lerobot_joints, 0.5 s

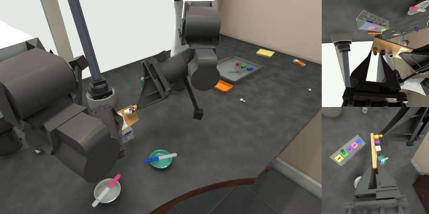R joints 24 17 94 70 46 45, 290 -44 153, -29 63 -72, 44 75 49, 8. L joints 30 3 110 69 30 -117, 251 40 134, -45 -74 -49, 67 -65 36, 21. Camera 623 -146 447, -66 43 -61, 54 84 0
{"right_j1.pos": 24.0, "right_j2.pos": 16.9, "right_j3.pos": 93.8, "right_j4.pos": 69.7, "right_j5.pos": 45.9, "right_j6.pos": 45.0, "right_grip.pos": 11, "left_j1.pos": 30.2, "left_j2.pos": 2.9, "left_j3.pos": 110.3, "left_j4.pos": 68.6, "left_j5.pos": 29.5, "left_j6.pos": -116.8, "left_grip.pos": 28}

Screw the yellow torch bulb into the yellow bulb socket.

{"right_j1.pos": 24.0, "right_j2.pos": 16.9, "right_j3.pos": 93.8, "right_j4.pos": 69.7, "right_j5.pos": 45.9, "right_j6.pos": 45.0, "right_grip.pos": 0, "left_j1.pos": 30.3, "left_j2.pos": 6.9, "left_j3.pos": 104.9, "left_j4.pos": 69.0, "left_j5.pos": 29.5, "left_j6.pos": -88.2, "left_grip.pos": 28}
